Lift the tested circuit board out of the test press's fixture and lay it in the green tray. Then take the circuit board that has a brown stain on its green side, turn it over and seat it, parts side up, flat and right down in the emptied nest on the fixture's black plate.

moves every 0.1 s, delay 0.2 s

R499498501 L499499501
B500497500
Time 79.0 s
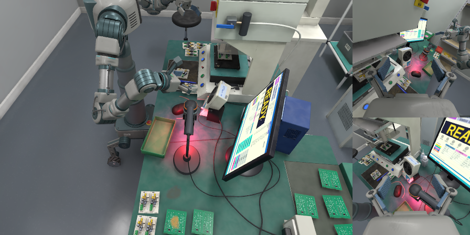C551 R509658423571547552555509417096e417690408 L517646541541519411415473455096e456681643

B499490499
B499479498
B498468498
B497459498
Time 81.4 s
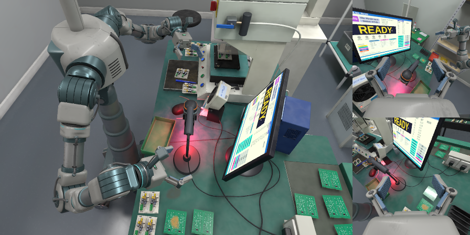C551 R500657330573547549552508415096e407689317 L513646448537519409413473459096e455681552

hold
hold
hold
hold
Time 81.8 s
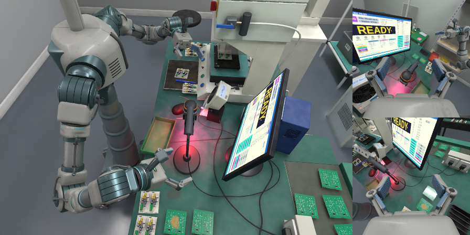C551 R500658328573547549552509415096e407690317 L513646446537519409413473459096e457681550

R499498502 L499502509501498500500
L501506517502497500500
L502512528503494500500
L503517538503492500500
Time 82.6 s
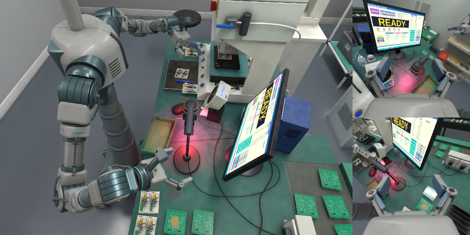C551 R500658328573547549552509415096e407690317 L515655465550525417420477445096e441676562

L505522548505489500500
L505522548505489500500
L504523547505489500500
L504523548506489500500
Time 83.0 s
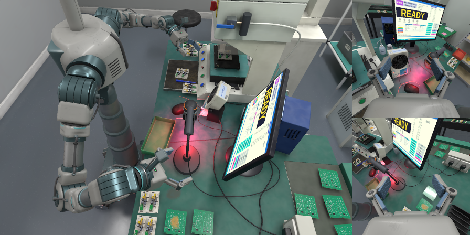C551 R500658328573547549552509415096e407690317 L517666486562531428430482431092e422667570

L505522548506489499497
L505523549505488499500
L504523549505488500500
L504523548506489500500
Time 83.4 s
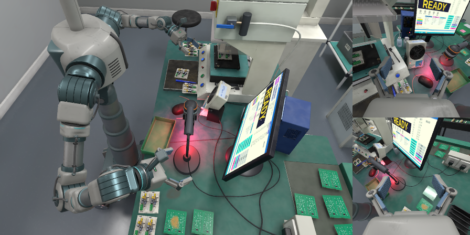C551 R500658328573547549552509415096e407690317 L519676506573536442442489420089e408668569

L507524547506488500500
L512524546505487501500e496504496
L520524543504487501500
L527523537504487501500
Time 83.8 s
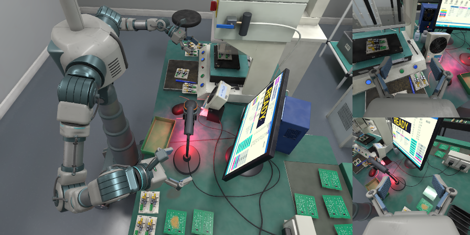C551 R499658328573547549552509415096e407690317 L521687527581540458456496410089e400672565

L534522530503486501500
L540520523502486501500
L541518517501487501500
L539515512500489502500
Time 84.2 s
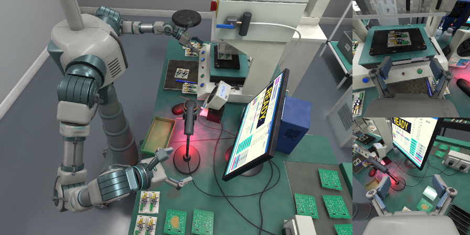C551 R500658328573547549552509415096e407689318 L535697542587543477474500403089e406676564

L530510507500492501500
L519505503500494500500
L508502501
L502500500
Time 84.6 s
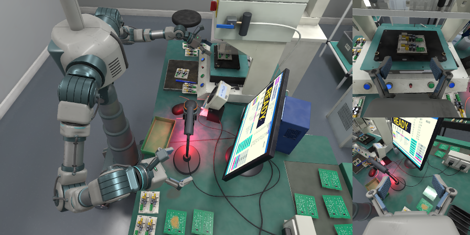C551 R500658328573547549552509415096e407689317 L550703547589545489488500401089e422686557

hold
hold
L499498500
hold
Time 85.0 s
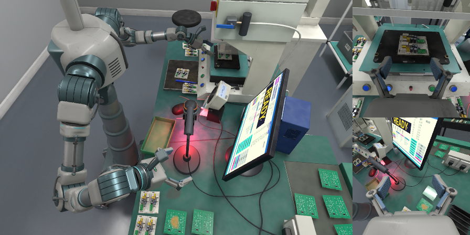C551 R500658328573547549552509415096e407689318 L552704547589545491490500401089e424688555

hold
hold
hold
L499498500
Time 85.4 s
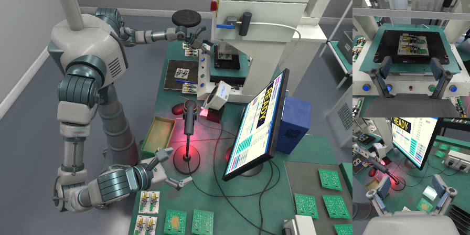C551 R500658328573547549552509415096e407689318 L551704547589545491490500401089e424688555

L498497500
hold
hold
hold
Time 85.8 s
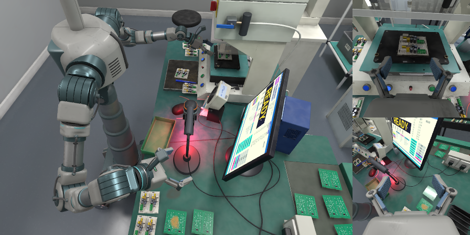C551 R500658328573547549552509415096e407689318 L551704547589545491490500401089e424688555

L504499499500499501500
L510499497501499502500
L517500495501500504500
L520501494501500504500
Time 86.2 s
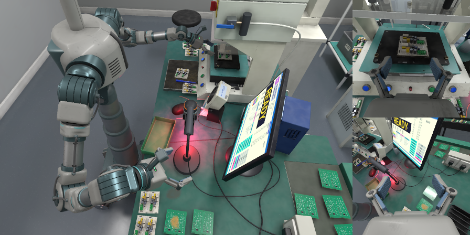C551 R499658328573547549552509415096e407689318 L553704547588546492490500400089e425688555

L518501496501499503500
L514501498
L510501499500500501500
L507502499
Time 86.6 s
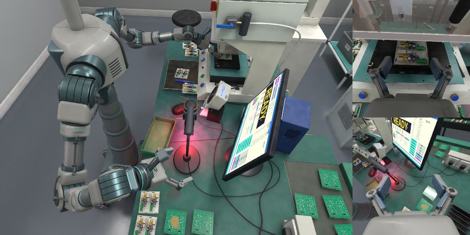C551 R500658328573547549552509415096e407689318 L561705545586550493491501400089e435689552

L504501499
hold
hold
L498498501500500500480
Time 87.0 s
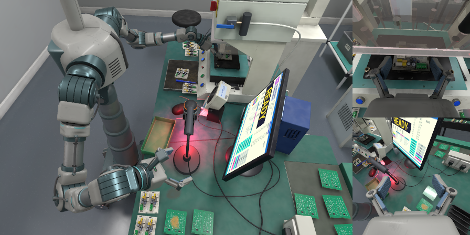C551 R500658328573547549552509415096e407689318 L564706544586551493491501400089e439689551

hold
hold
L499499500
hold
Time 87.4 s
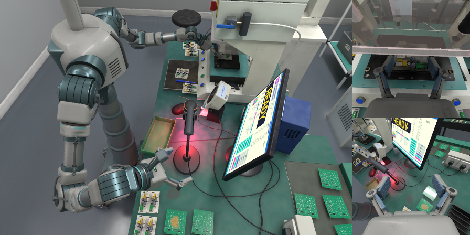C551 R500658328573547549552509415096e407690318 L564706544586551493491501400075e439689551

hold
L499499500500500500493
L499499500500500500504
hold
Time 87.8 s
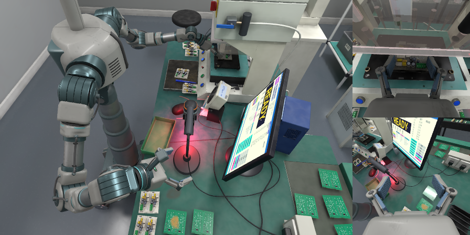C551 R500658328573547549552509415096e407690318 L564706544586551493491501400075e439689551

hold
hold
hold
R499501500500499500500 L499494500
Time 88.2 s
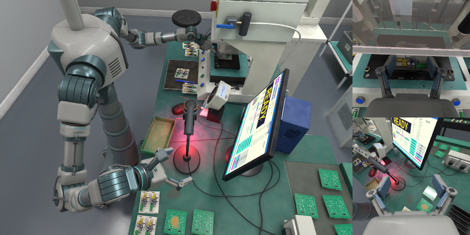C551 R500658328573547549552509415096e407690318 L564706544586551493491501400075e439689551

R499504499499498500500 L497489500
R499509498499497500500 L487488500
R498513497498496501500 L475491500500501499500
R498517496498494501500 L462495499500503498500
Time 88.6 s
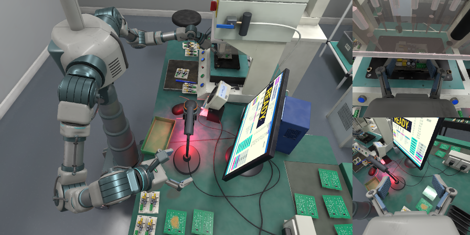C551 R500659328572547550553508416096e407690318 L563703544585551493491501400075e439689551

R498521495497492501500 L453498496500505499500
R499524494497492501500 L450500488499508499500
R499526494497492501500 L452502479499512500500
R499527494496491501500 L458504470500515501500
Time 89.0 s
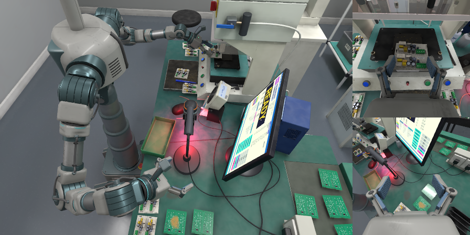C551 R499668326566550556562506422096e406691319 L546702543586550488486501401075e423687556

R499527494496491502500 L464505464501518501500e477475517
R499526493496491502500 L468506461501519500500e485473518
R498527493496491501500 L469506460500519501500e491475516
R498527494497492501500 L469506460500519501500
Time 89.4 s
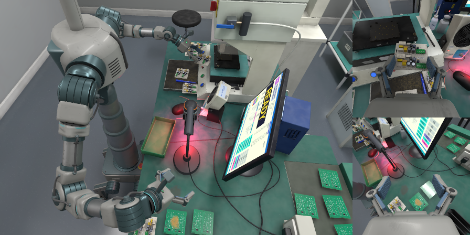C551 R499681323557554562572504431096e405691319 L528705529580551469463502407075e408679562

R498527494497492501500 L469506460500520501500
R498526494496491501500 L469506460500520501500
R498526494496491501500 L470506460500519501500
R498527494496491502500 L471505459501519501500
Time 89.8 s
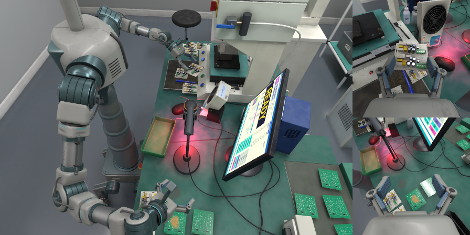C551 R499694321547558567581502441096e406690318 L515708511567553448438501421075e405669568

R498527493496491502500 L472505458501520500500
R498526493496492501500 L473504457501520500500
R497526494496492501500e508499499 L474504456501519501500
R496527494497491501500e510499499 L475504456501519501500
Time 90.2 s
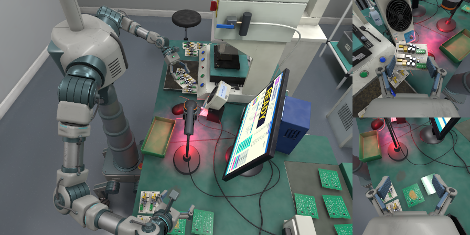C551 R498706318536562570589501453096e409689316 L502711493549554432418502442075e407667570

R497527494497491501500e510498497 L477504455501519500500
R497527494496491501500e510498497 L478503454501519500500
R496526494496491501500 L479503453501519501500
R496524495496492501500 L480503452501519501500
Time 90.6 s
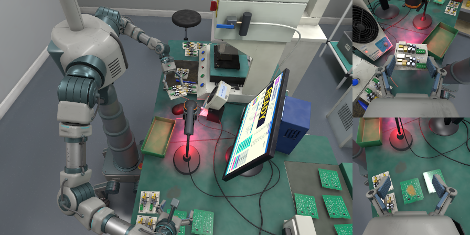C551 R497719315525565571594500466096e413688315 L492714473528556422405502467075e414673567

R497522495496493501500 L481502452501520500500
R497518496497494501500 L481502452501520500500
R497513497497495500500 L482502451502519500500
R497509498498497500500 L484502453502518500500
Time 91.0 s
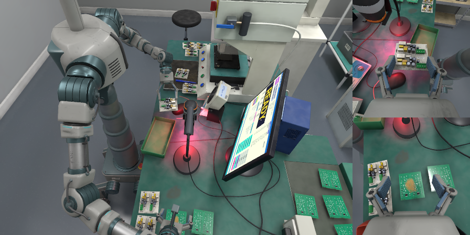C551 R496730312515569571598500478096e417687314 L484715452504558418400501496075e425687556

R498506499499498500500 L485502458501516500500
L488500469501512500500
L492499481501508500500
L496499492
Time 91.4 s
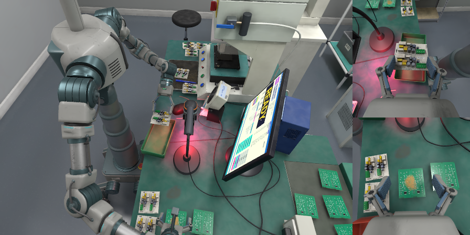C551 R495735311512570570599500483096e420686313 L477717432483560422402500522075e439698540

L498499499
hold
hold
hold
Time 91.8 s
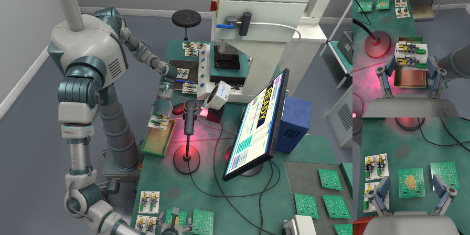C551 R495735311512571570599500483096e420686313 L476717428479560423404500527075e443700535

hold
hold
R499497501
R498496501
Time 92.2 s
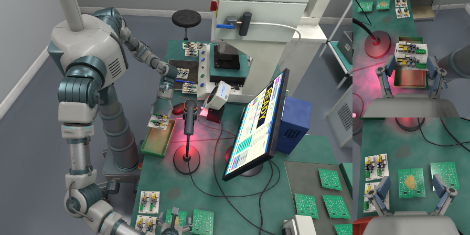C551 R495735311512571570599500483096e420686313 L476717428479560423404500527075e443700535

R498497501
hold
hold
R499501502 L498503496
